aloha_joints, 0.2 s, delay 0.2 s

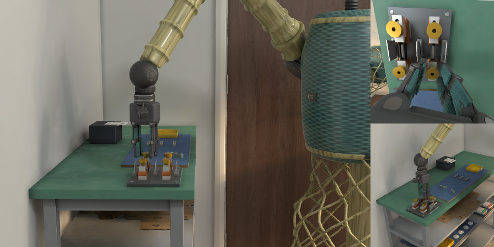R joints 133 -10 12 94 -3 -39 146, 775 -27 75, -1 0 -100, 79 -62 -1, 33. Torso joints 636. Camera 1219 1398 394, -37 -92 -16, -93 37 0
[2.330, -0.169, 0.210, 1.647, -0.053, -0.678, 2.543, 0.30, 0.636]

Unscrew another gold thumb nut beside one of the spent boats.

[2.343, -0.234, 0.150, 1.647, 0.086, -0.677, 2.805, 0.18, 0.636]
